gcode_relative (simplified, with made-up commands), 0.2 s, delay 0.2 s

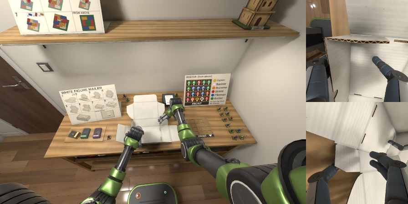R 608 -139 41, -18 57 -80, -43 69 58, 60, tips 0 -39 146, 12 38 147, -12 38 146. L 460 64 24, -9 0 -100, 100 -4 -9, 67, tips 0 46 146, 12 -38 146, -12 -38 147. Base. Head -5 50. Camera 108 -8 894, 64 -6 -76, -10 -100 0

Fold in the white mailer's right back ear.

T1 G91 G1 X-10.1 Y3.4 Z14.0 A2.3 B-3.3 C-5.6 S60.1
T2 G91 G1 X0.0 Y0.0 Z0.0 A0.0 B0.0 C0.0 S62.2
T2 M100 (thumb) 0.0 -2.9 0.0
